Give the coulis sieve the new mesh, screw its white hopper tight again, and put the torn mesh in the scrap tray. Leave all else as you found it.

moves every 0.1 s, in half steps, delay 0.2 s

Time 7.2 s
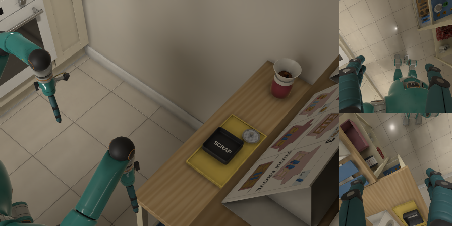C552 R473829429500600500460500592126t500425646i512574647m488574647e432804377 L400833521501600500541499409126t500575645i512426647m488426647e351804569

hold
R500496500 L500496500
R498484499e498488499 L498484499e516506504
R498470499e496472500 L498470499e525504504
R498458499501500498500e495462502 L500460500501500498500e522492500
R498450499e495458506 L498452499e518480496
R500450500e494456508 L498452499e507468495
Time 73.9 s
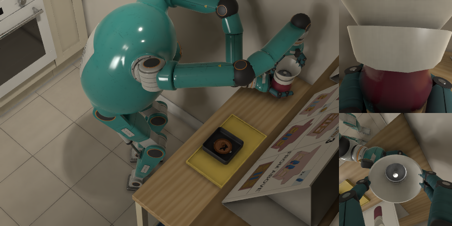C552 R627840571499600500598501522098t500440646i512554647m488556647e570796524 L636865569599505488488500401050t500538644i512471645m488471645e565800615

R500500500499606497500 L502502501500492500500
R498500499499606497500 L502502501500492500500
R498500499500606500500 L502502501499490502500
R498500499500606500500 L502502501499488502500
R498500499498608499500 L502502501499488502500
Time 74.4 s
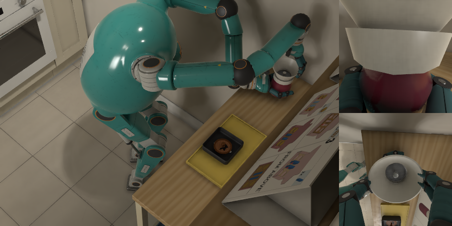C552 R627840571500600500581500442097t500441646i512554647m488556647e570795524 L636865570600505492492500400050t500538644i512471645m488471645e565801614

R498500499498606499500e498488499 L503502499499488502500
R497500501500606500500 L503502499502488501500
R497500501500606500500 L503502499502488501500
R496500503500606500500 L503502499501488503500
R495500504499606502500 L503502499501486503500
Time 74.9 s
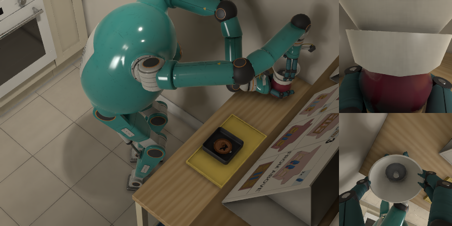C552 R627840571500600500484500401097t500441646i512554647m488556647e570793524 L636865571600504502502500400050t500538644i512471645m488471645e564803612

R495500504499606502500 L501502498502486501500
R495500504499606502500 L501502498502488501500
R495500504499604502500e494486503 L499502497504488502500
R495500506499604502500 L499502497504488502500
R495500506501606503500 L499502497502488501500
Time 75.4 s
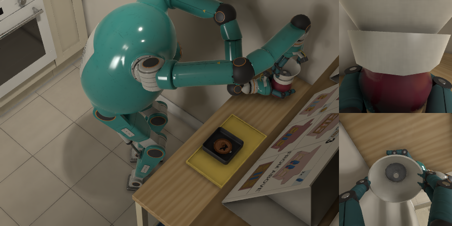C552 R627840570501600500407501462097t500440646i512554647m488555647e569792524 L636865572599504512512499401050t500538644i512471645m488471645e564805610

R495500506501606503500 L497502496502488501500
R496500507501604503500 L497502496502488501500
R496500507502604501500 L497502496502490501500
R496500507502606501500 L497502496502492501500
R497500505504604502500 L497500496502492501500
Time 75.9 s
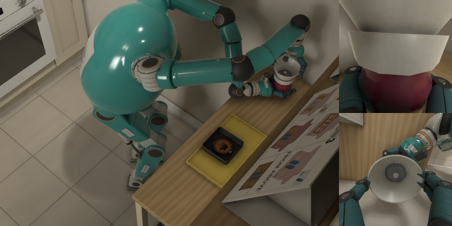C552 R627841570501600499418501558097t500440646i512553647m488555647e568789524 L636865572598505521522499402050t500538644i512471645m488471645e563808609

R499500506504596502500 L497500496502492501500
R499500506504586502500
R499500506502574501500 L496500498500496500500
R499498506502562501500e495490504 L496500498500496500500
R500498504503554499500
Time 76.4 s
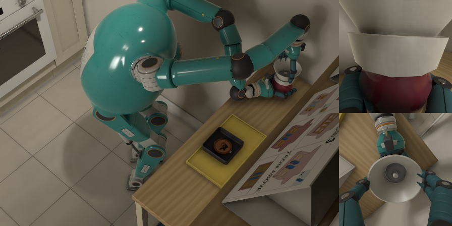C552 R627841570500600499498501600097t500440646i512553647m488554647e568787525 L636865573596506526527500404050t500538644i512471645m488471645e562810608

R500500504503548499500
R498500504503542499500
R500498504503536499500
R501498503503524499500 L499500497500494500500
R501498503503514499500
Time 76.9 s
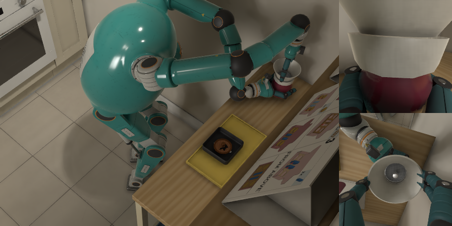C552 R627841570500600499545501590097t500440646i512553647m488554647e567786526 L636865573596505526526500403049t500538644i512471645m488471645e562810608

R501498503503512499500
R500498504503512499500 L498500499
R500498504503510499500
R501498503501510498500
R501498503501512498500
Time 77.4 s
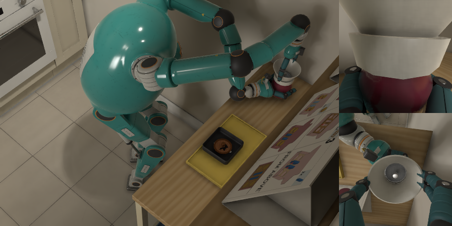C552 R627841570499600499554501584097t500439646i512553647m488554647e567785526 L636865572597505526526500403049t500538643i512471645m488471645e562810608

R501498503503512499500
R501498503503512499500
hold
R503498504501512498500
R500500500500500500500 L500500500500500500500
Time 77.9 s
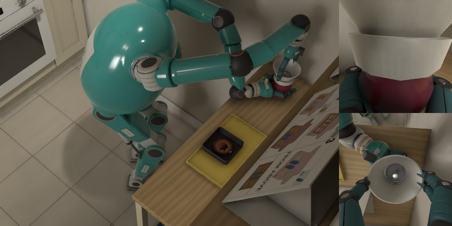C552 R627841570499600499558501581097t500439646i512553647m488554647e567785526 L636865573597505525525500403048t500538643i512472645m488473644e562810608

hold
hold
hold
hold
R500500500500498500500t500521501i500485500m500485500 Lt500484498i500509499m500510498
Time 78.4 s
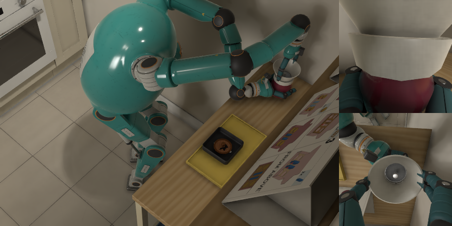C552 R626841570499600499558502581097t500440646i512553647m488555647e567785526 L636865573597505524524500403048t500538644i512473644m488473644e562809608

R500500500500494500500t500507501i500495501m500495501 Lt500495500i500503500m500503500
R500500500500492500500t500499500i500501500m500501500 Lt500501500i500499500m500499500
R500500500500492500500t500498500i500502500m500502500 Lt500501500i500498500m500498500
R500500500500492500500t500498500i500503500m500503500 Lt500501500i500497500m500498500
R500498500500494500500t500497500i500503500m500503500 Lt500502500i500497500m500497500
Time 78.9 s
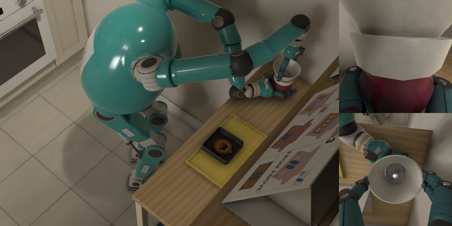C552 R627841570499600499554502584101t500437645i512555646m488556647e567785526 L636865573597505525525500403053t500541644i512471645m488471645e562810608

R500492500t500490500i500514500m500510501 Lt500511500i500483501m500482501
R500484500t500490500i500514500m500512500 Lt500524500i500473500m500472500
R499472502t500495500 Lt500524500i500467499m500469500
R497460501 Lt500512500i500481500m500482500
R490456497 Lt500502501i500493501m500493501
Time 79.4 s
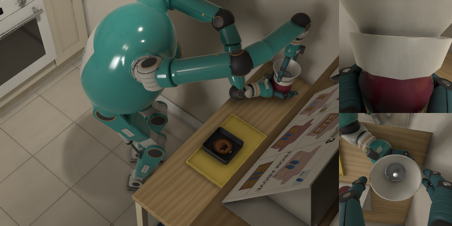C552 R626838570499600499552502586125t500427645i512569647m488569647e567785526 L636865573597505525525500403091t500558645i512450646m488450646e562810608

R480456494m500501500 L498500499t500498501i500501501
R471460491 L490500497t500498501
R463466492 L479498493
R462468491500498500500 L461496489t500499500
R466472491 L446494487
